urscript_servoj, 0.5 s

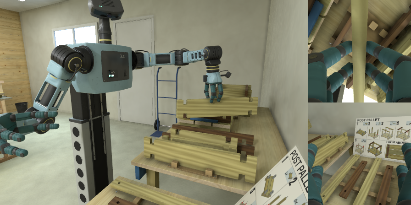R joints -23 14 74 105 115 -93 26, 293 -491 241, 87 49 -7, 48 -87 -12, 112, tips 19 -66 131, 19 66 131, -19 66 131, -19 -66 131. L joints 93 39 -89 84 -93 91 -6, 553 200 225, 7 5 -100, 63 -78 0, 11, tips 19 13 130, 19 -14 131, -19 -14 131, -19 13 131. Torso joints 733. Base. Camera 758 -715 399, -50 84 -20, 86 51 -1
servoj([-0.4036, 0.2519, 1.2883, 1.8242, 2.0052, -1.6304, 0.4512]) # right
rq_move(0) # right
set_thumb([0.019, -0.066, 0.131]) # right
set_index([0.019, 0.066, 0.131]) # right
set_middle([-0.019, 0.066, 0.131]) # right
set_ring([-0.019, -0.066, 0.131]) # right
servoj([1.6166, 0.6760, -1.5620, 1.4619, -1.6205, 1.5969, -0.1047]) # left
rq_move(230) # left
set_thumb([0.019, 0.013, 0.130]) # left
set_index([0.019, -0.014, 0.131]) # left
set_middle([-0.019, -0.014, 0.131]) # left
set_ring([-0.019, 0.013, 0.131]) # left
set_torso([0.733])
set_base([0.000, 0.000, 0.0000])

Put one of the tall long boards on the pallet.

servoj([1.6128, 0.8603, -1.5563, 1.3058, -1.6397, 1.6237, -0.0162]) # left
rq_move(255) # left
set_thumb([0.019, -0.014, 0.114]) # left
set_index([0.019, 0.026, 0.102]) # left
set_middle([-0.019, 0.027, 0.101]) # left
set_ring([-0.019, -0.027, 0.101]) # left
set_base([0.000, 0.000, -0.0001])
